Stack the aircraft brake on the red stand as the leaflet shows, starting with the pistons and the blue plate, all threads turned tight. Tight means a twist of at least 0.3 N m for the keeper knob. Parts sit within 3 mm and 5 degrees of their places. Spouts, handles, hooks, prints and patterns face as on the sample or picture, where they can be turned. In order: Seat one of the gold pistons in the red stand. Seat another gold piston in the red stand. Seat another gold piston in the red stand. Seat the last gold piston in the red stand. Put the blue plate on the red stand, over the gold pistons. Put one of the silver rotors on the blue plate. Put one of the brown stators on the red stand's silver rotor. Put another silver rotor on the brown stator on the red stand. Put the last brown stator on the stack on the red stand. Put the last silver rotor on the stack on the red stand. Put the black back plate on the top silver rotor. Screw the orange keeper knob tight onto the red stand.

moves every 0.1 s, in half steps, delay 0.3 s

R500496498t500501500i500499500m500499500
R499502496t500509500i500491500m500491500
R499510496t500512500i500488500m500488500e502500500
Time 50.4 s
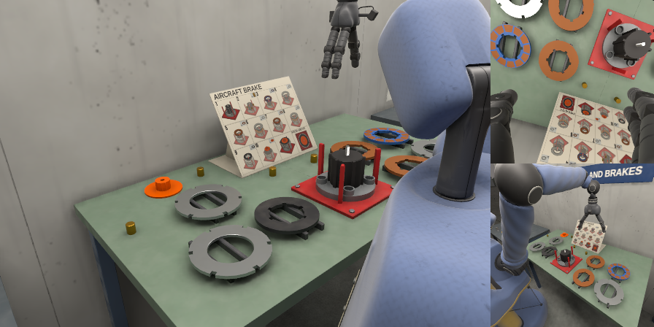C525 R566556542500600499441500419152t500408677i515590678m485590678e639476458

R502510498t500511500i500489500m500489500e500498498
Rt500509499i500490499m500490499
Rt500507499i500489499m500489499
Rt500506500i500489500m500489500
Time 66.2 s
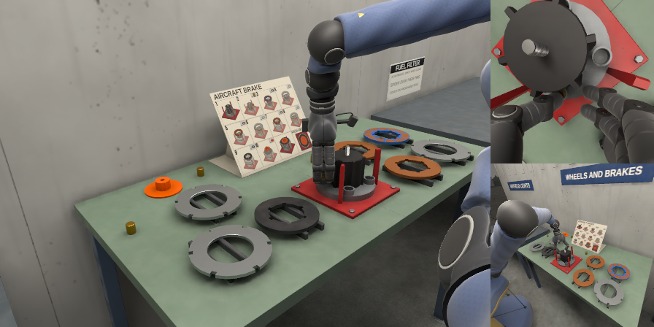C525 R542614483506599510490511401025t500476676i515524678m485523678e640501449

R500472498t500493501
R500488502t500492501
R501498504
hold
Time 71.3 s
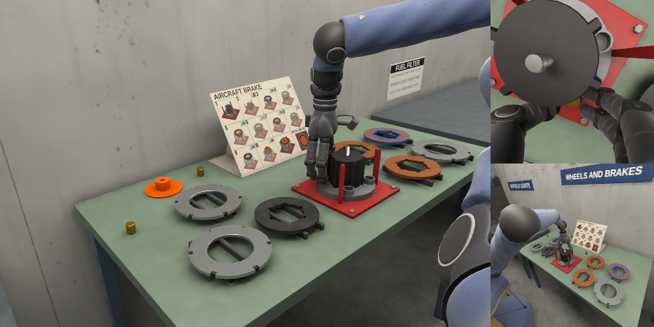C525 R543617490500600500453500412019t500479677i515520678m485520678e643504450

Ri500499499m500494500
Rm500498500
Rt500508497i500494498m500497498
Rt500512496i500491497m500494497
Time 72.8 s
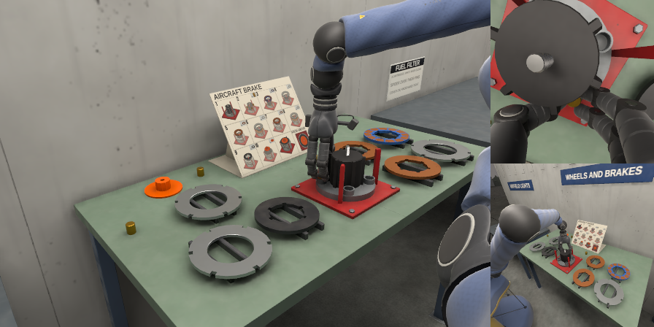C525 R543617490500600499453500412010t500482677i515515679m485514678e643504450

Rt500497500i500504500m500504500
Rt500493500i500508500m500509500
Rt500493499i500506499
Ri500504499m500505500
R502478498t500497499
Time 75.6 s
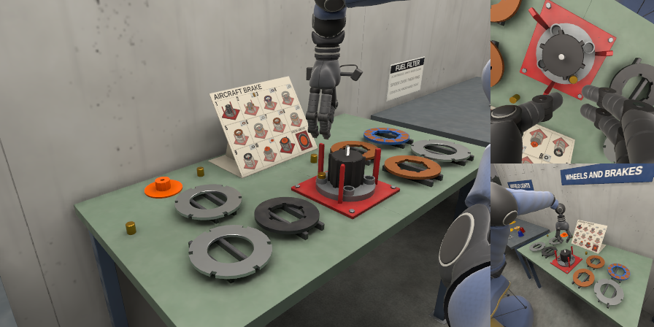C525 R543586490500600500453500412026t500475676i515523678m485523678e641489436

hold
hold
hold
B500502500
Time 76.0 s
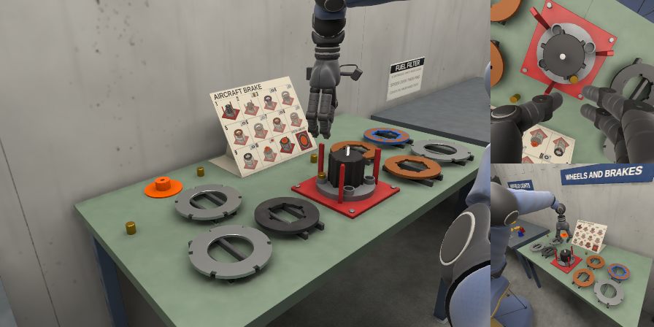C525 R543586491500600500454500411026t500475676i515523678m485523678e641488437

hold
hold
hold
hold
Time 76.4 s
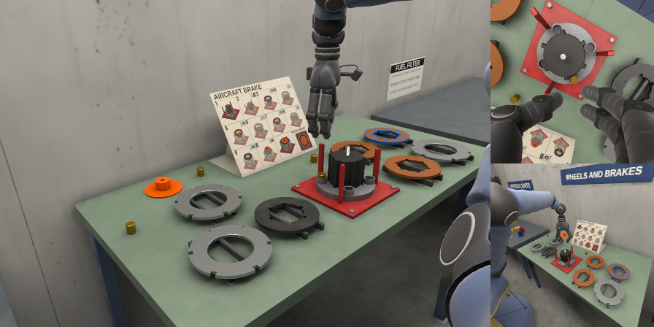C525 R544586491500600499454500411026t500475676i515523678m485523678e641489436

hold
hold
hold
B499501499
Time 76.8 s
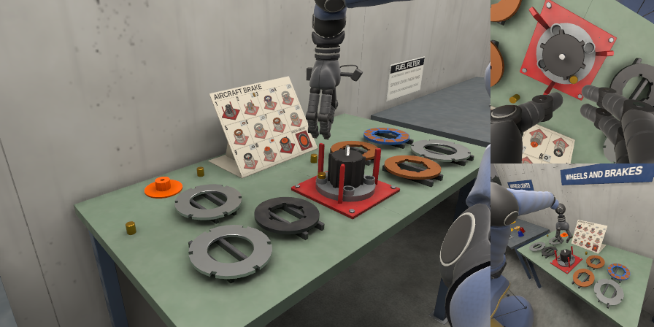C525 R543586491500600499454500411026t500475676i515523678m485523678e641489436

B499502499
hold
hold
hold
hold
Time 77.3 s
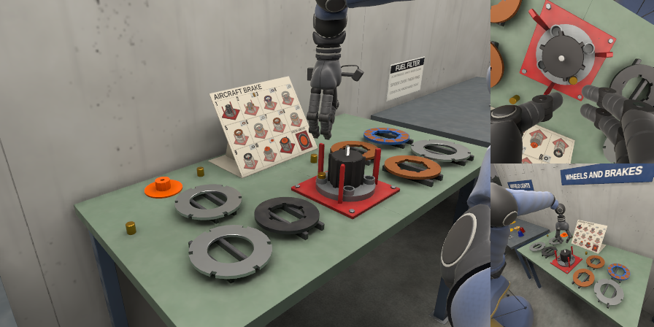C525 R544586490500600499454500411026t500475676i515523678m485523678e641489436

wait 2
B501499499
B501499498
B501499498
hold
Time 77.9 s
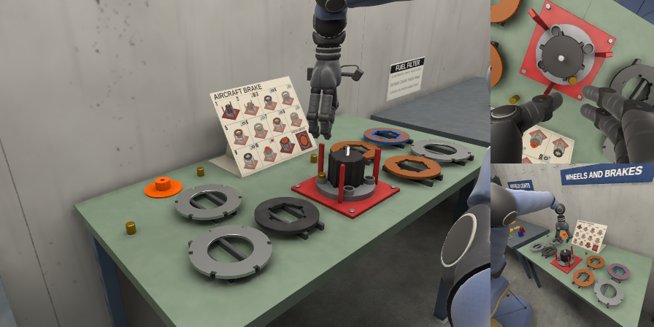C525 R544586490500600499454500411026t500475676i515523678m485523678e641489436

hold
hold
hold
B499499501
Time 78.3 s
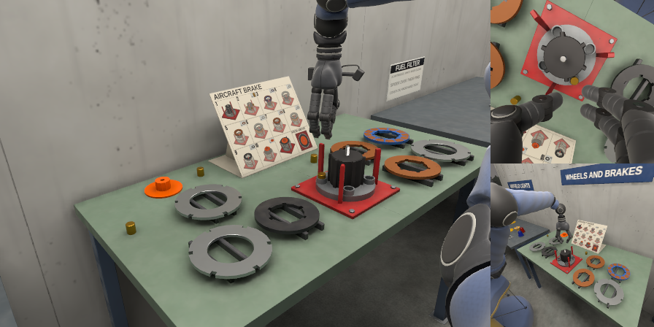C525 R544586491500600499453500412026t500475676i515523678m485523678e641489436

hold
hold
hold
hold
hold
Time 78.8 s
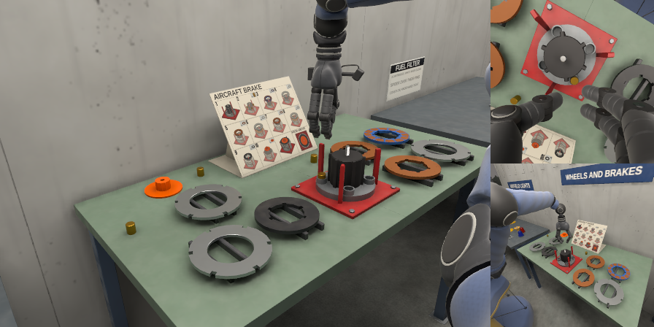C525 R544586491500600499453500412026t500475676i515523678m485523678e641489436

B501500500
B502500500
hold
hold
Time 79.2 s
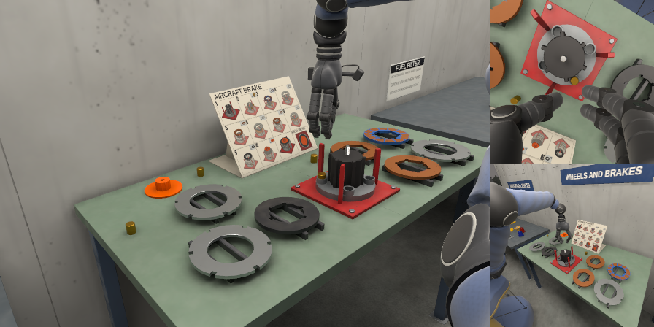C525 R544586491500600499453500412026t500475676i515523678m485523678e641489436

hold
hold
B499501500
B498503500
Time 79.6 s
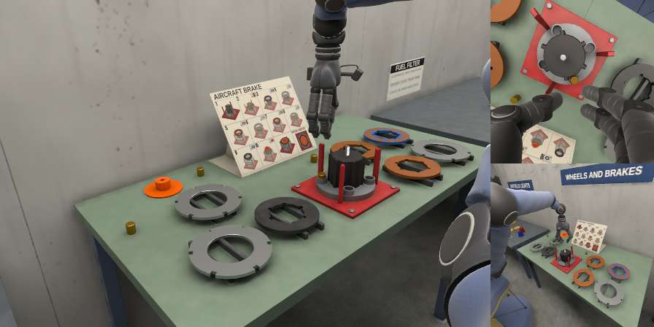C525 R544586491500600499453500412026t500475676i515523678m485523678e641489436

hold
hold
hold
hold
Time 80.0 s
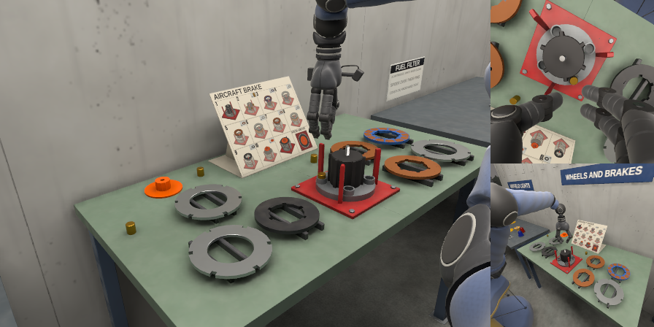C525 R544586490500600499453500412026t500475676i515523678m485523678e641489436

hold
hold
B501500501
B502498503
B503498503
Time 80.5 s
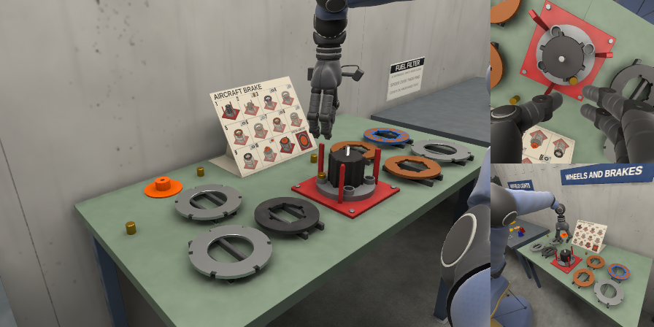C525 R544586490500600499453500412026t500475676i515523678m485523678e641489435

hold
hold
hold
hold
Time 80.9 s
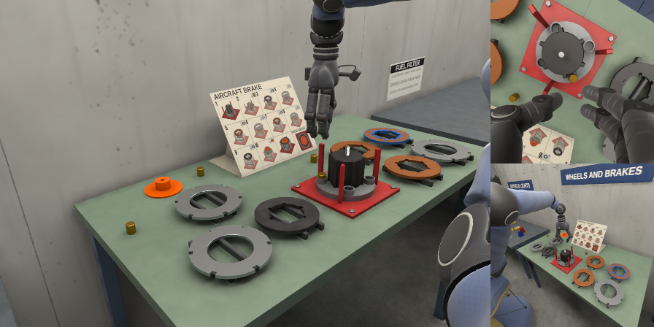C525 R542587491500600499454500411026t500475676i515523678m485523678e640489436

hold
hold
B499500499
B497500498
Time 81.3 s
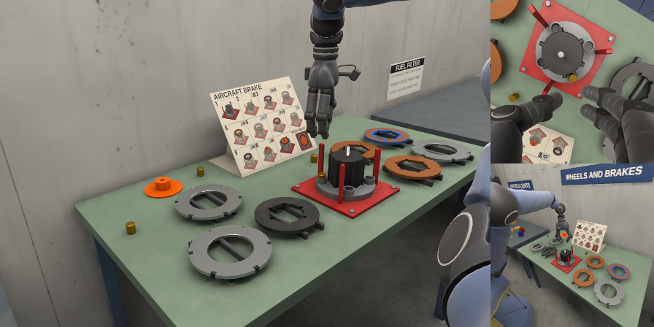C525 R542586491500600499454500411026t500475676i515523678m485523678e640489436

B497500499
hold
hold
hold
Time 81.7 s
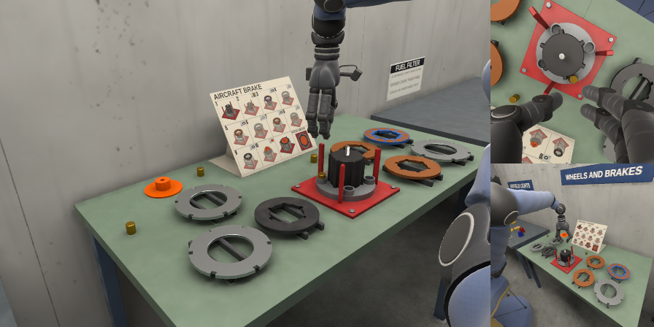C525 R544586490500600499454500411026t500475676i515523678m485523678e640489436

hold
hold
B501500500
B503499501
B504498501
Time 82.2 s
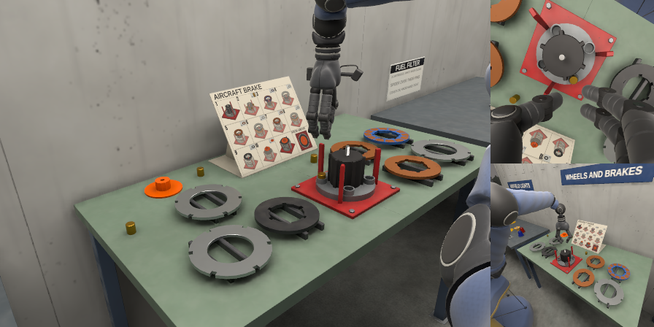C525 R544586490500600499454500411026t500475676i515523678m485523678e641489436

hold
hold
hold
hold
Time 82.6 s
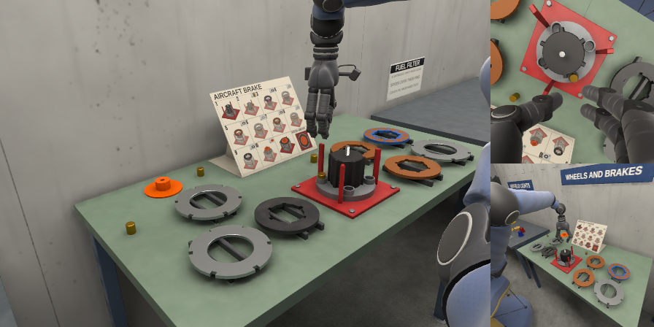C525 R542586491500600499454500411026t500475676i515523678m485523678e640489437

hold
hold
B499500500
B498501500
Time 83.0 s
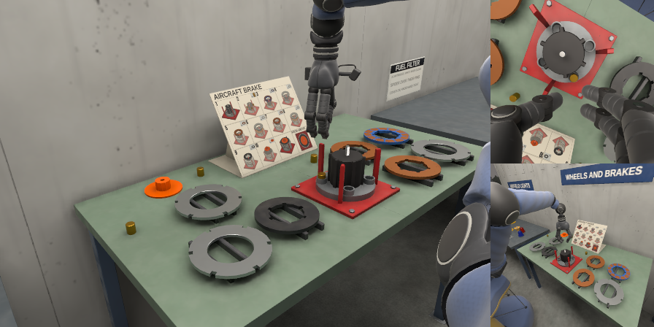C525 R542586491500600500454500411026t500475676i515523678m485523678e640489437

hold
hold
hold
hold
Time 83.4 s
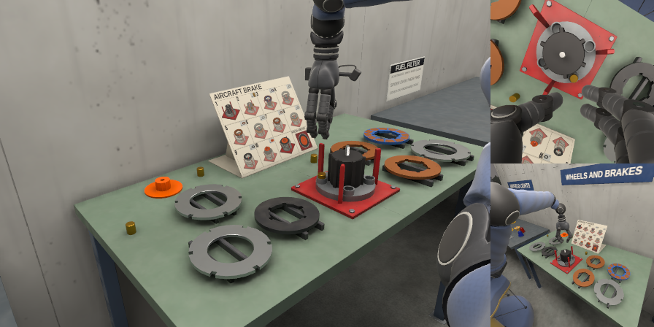C525 R543586491500600499454500411026t500475676i515523678m485523678e640489437

hold
B500498498
hold
hold
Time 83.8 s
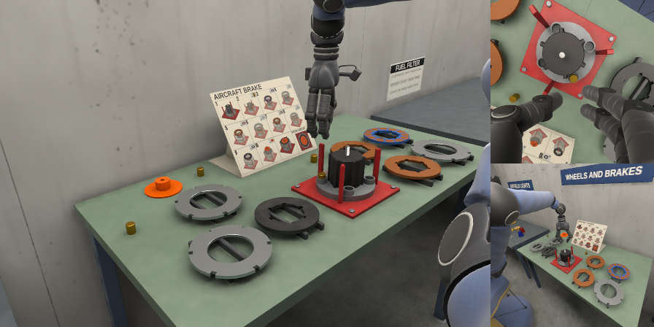C525 R543586491500600499454500411026t500475676i515523678m485523678e640489437

hold
hold
hold
hold
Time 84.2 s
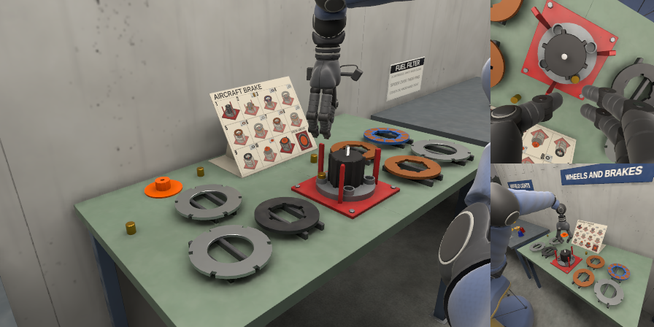C525 R544586492500600499453500411026t500475676i515523678m485523678e641489437

B500501499
hold
hold
hold
hold
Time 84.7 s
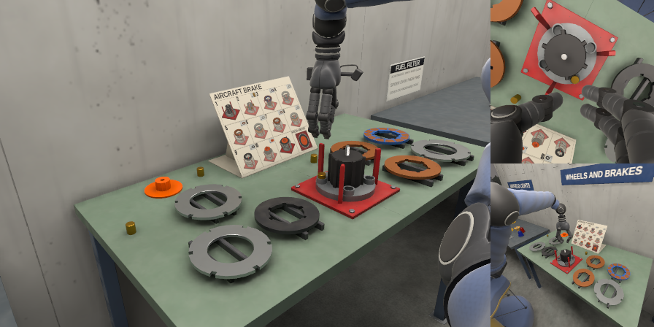C525 R544586491500600499453500412026t500475676i515523678m485523678e641489437

B499501500
B498502500
B498502501
hold
hold
